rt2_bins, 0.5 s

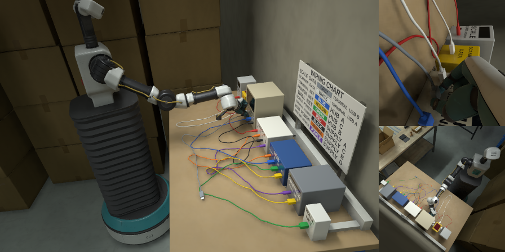R 715 -337 888, 69 -17 -70, 26 97 3, 3, tips 18 34 124, 16 59 126, 6 45 62, -10 43 56, -22 42 51. Base. Camera 13 -1457 1658, 25 81 -53, 93 -36 -10

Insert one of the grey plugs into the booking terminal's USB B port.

0 122 130 127 129 129 127 255 128 128 128 128 128 128 128 128 128 128 128 128 128 128 128 128 128 128
